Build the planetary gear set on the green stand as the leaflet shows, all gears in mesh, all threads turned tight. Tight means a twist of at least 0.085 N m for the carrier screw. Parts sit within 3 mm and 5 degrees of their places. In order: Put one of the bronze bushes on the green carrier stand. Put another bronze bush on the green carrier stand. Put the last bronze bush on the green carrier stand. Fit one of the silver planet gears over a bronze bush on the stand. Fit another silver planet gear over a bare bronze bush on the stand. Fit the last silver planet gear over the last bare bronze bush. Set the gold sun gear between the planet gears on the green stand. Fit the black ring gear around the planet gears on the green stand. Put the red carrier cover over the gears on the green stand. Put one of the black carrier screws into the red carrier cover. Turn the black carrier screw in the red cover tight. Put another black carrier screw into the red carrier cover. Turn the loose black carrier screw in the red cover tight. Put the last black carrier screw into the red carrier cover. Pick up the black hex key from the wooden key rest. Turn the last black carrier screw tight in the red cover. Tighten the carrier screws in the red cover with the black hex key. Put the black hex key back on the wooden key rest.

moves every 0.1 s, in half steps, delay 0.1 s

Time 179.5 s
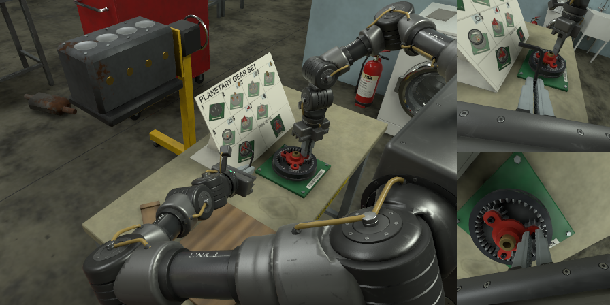C539 R565688474500600500593500537008e613585488 L515668434549538579585500447005e458624323

R499502501500612500500
R499502501500614500500e508514500
R499502501500612500500
R499502501500612500500
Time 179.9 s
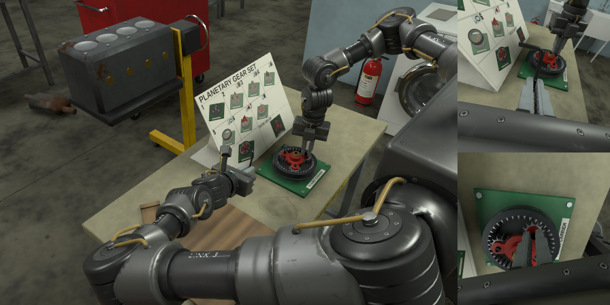C539 R565688474500600499590500457008e615588488 L515669434549537579585500447005e458624323

R499502501500612500500
R499502501500612500500e501512499
R499502501500612500500
R499502501500612500500
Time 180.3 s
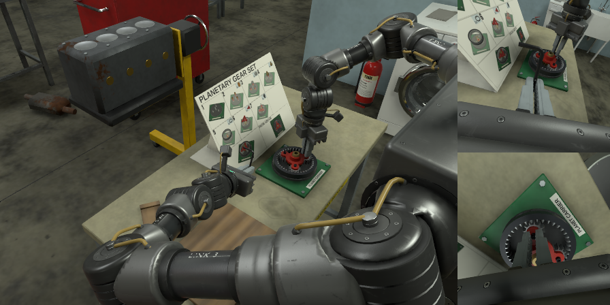C539 R565688474500600499530499405008e617591488 L515668434549537579585500447005e458624323

R499502501500612500500
R499502501500610500500e501514499
R499502501500612500500
R499502501500586500500
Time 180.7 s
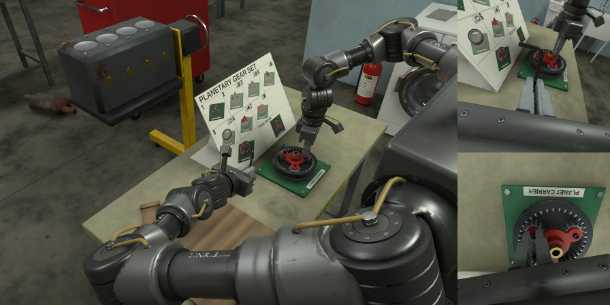C539 R565688474500600499451499413008e618594487 L515669434549537579585500447005e458624323

R499502501500542500500
R499502501501512501500
hold
hold
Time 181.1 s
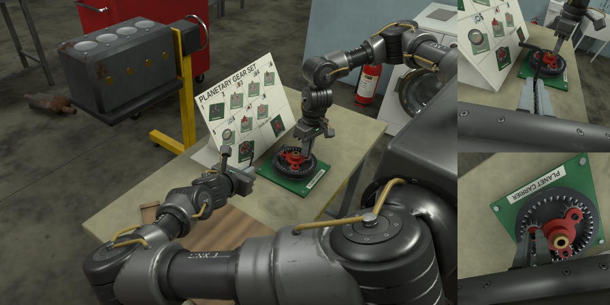C539 R565688474500600500421500438008e619596487 L515668434549537579585500447005e458624323

R499502501500500500510
R499502501500500500506
hold
hold
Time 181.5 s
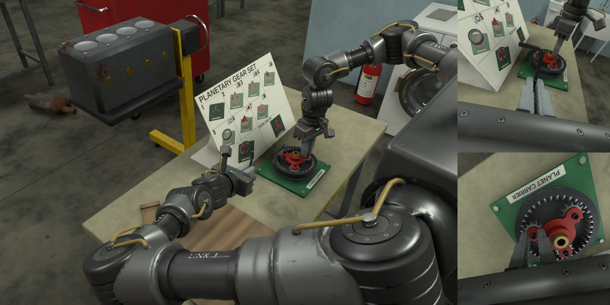C539 R564689474500600500421500439014e619596487 L515669434549538579585500447005e458624323

R500500500500476500500
R501498499500434500500e493486501
R501498499500404500500
R500500500500394500500
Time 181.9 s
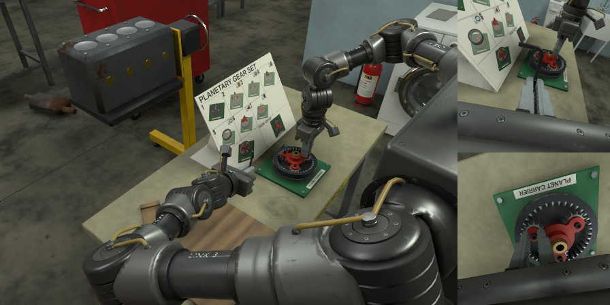C539 R565689474500600500444500417014e618595487 L515668434549538579585500447005e458624323

R500502500500392500500
R500500500500392500500e493484501
R500498500500392500500
R499498499501392501500
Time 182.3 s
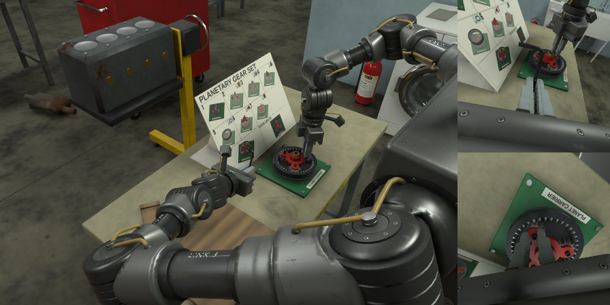C539 R565689474500600500520500402014e617592488 L515668434549538579585500447005e458624323

R500500500501392501500
R503500500500392500500e493480501
R501500499500392500500
R500498500500392500500
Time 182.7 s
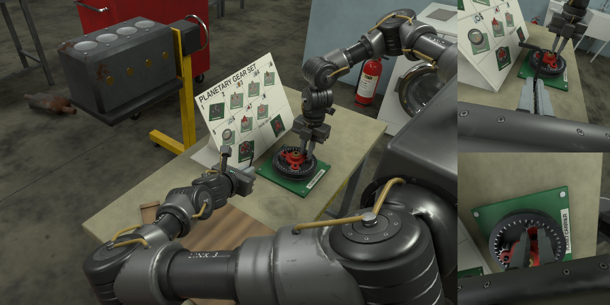C539 R565689474500600500585500447014e616589488 L515669434549538579585500447005e458624323

R500500500500392500500
R500500500500392500500
R500500500500394500500e489482499
R500500500500394500500 Le499494501
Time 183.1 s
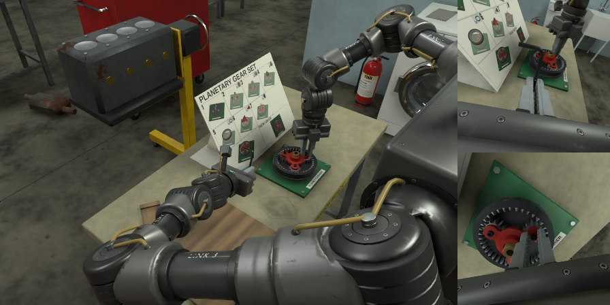C539 R565689474500600500599500514014e614587488 L515668434549537579585500447005e458624323

R500498500501392501500
R499498499501392501500
R501502499500394500500e500504500 Le500502500
R500500500500392500500
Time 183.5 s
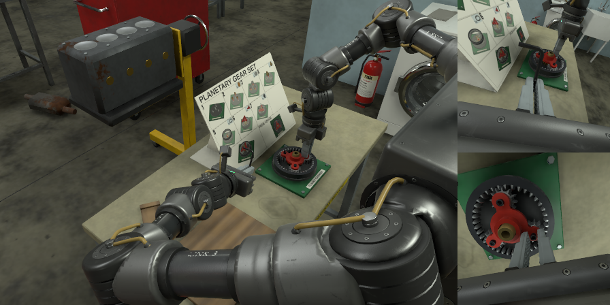C539 R565689474500600500551500586014e612583488 L515669434549538579585500447005e458623324

R500500500500392500500
R500500500500392500500e497502500
R501500499500394500500
R501500499500394500500
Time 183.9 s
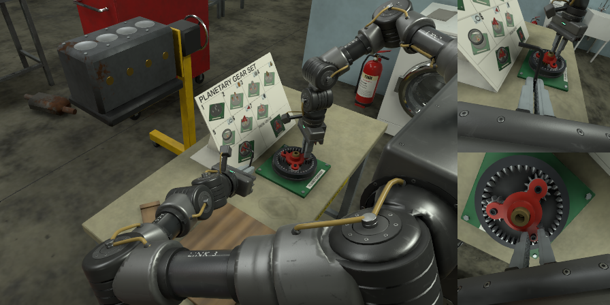C539 R565689474500600500473500596014e612583487 L515669434549538579585500447005e458623324

R500498500500392500500e503504500 Le501500499
R500500500500392500500
R500502500500392500500
R500500500500394500500
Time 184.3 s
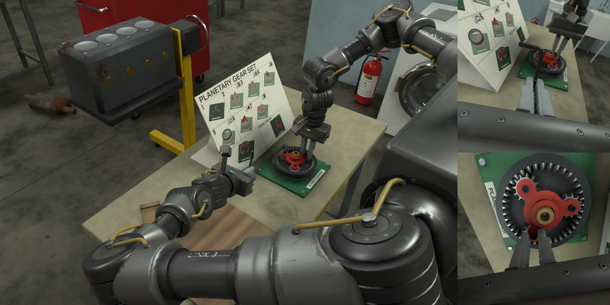C539 R565689474500600500412500548014e612583488 L515669434549538579585500447005e458624323

R500500500500416500500
R500498500500458500500
hold
hold
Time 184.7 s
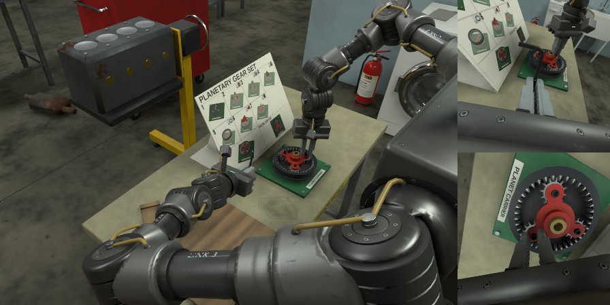C539 R565689474500600500400500501014e611581487 L515669434549537579585500447005e458624323

R500500500500500500486
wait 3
R501500499
hold
hold
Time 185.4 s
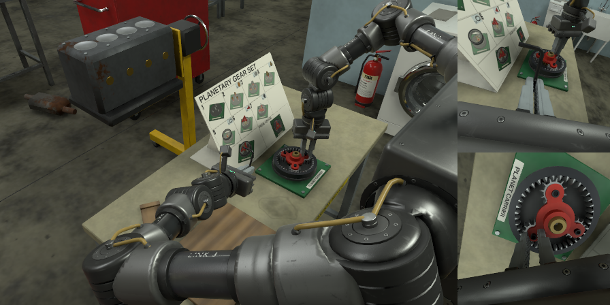C539 R565689474500600500400500501010e611581487 L515669434549538579585500447005e458624323

hold
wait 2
R501500499500546500500
R501500499500592500500
R500500500500608500500
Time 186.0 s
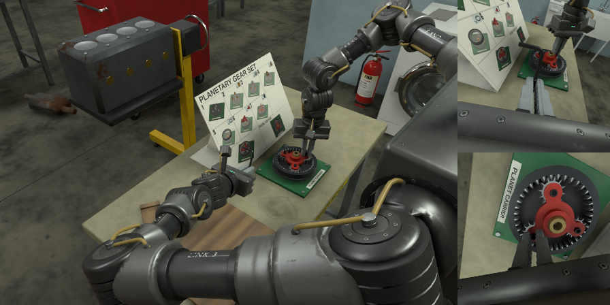C539 R565689474500600500401500514009e611582487 L515669434549538579585500447005e458624323

R500500500500608500500
R500500500500610500500
R500500500500610500500e506512500
R500500500500610500500
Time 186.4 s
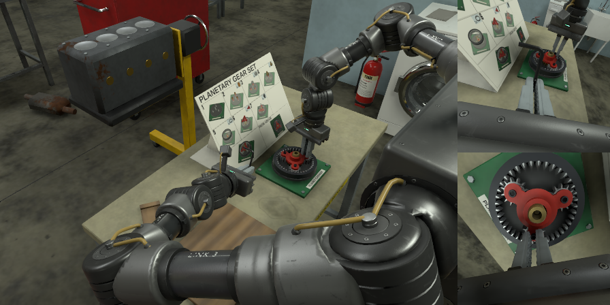C539 R565689474500600500442500582009e614586488 L515669434549538579585500447005e458624323

R500500500500610500500
R500500500500610500500
R500500500500608500500e506510500
R500500500500608500500
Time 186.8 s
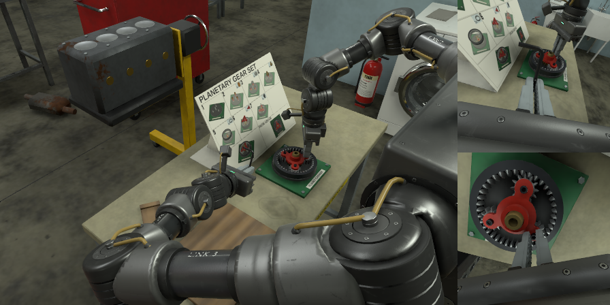C539 R565689474500600500520500598009e615589488 L515669434549538579585500447005e458623323

R500500500500610500500
R500500500500610500500
R500500500501608501500
R500500500501610501500e504512499
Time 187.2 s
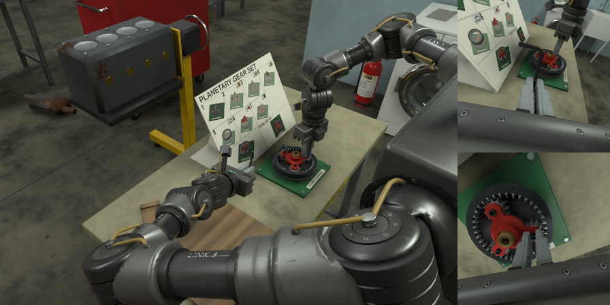C539 R565689474500600500585500553009e616592488 L515668434549538579585500447005e458624323

R501500501500610500500
R501500501500610500500
R501500501500610500500
R501500501500610500500e501508499
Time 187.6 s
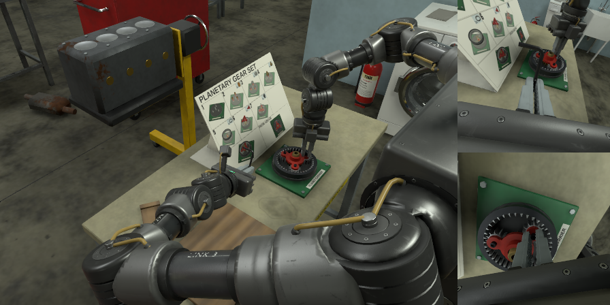C539 R565689474500600500597500474009e618595487 L515669434549537579585500447005e458624323

R501500501500610500500e497498500
R501500501500610500500e496490501
R501500501500610500500
R501500501500610500500
